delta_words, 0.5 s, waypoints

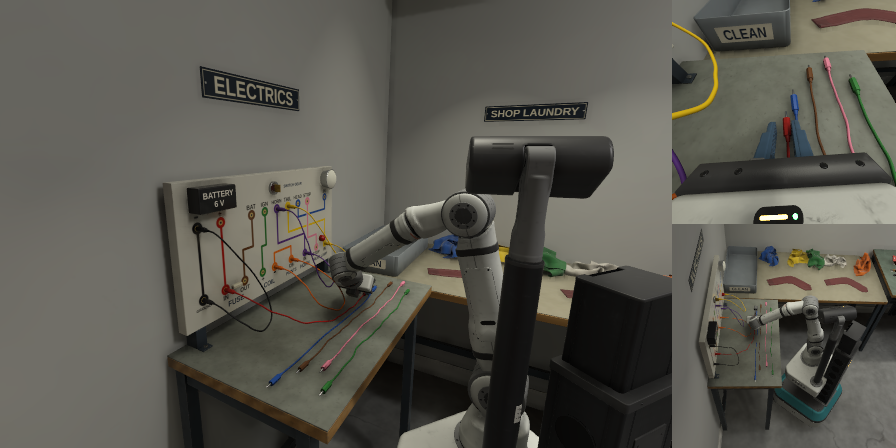R 93 474 1055, 33 63 70, 90 1 -43, 21. Base. Camera 492, 0 23 97, 100 0 0

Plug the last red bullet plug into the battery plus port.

R left 1 down 4 away 1 tipaway 0 close 1 B500500500
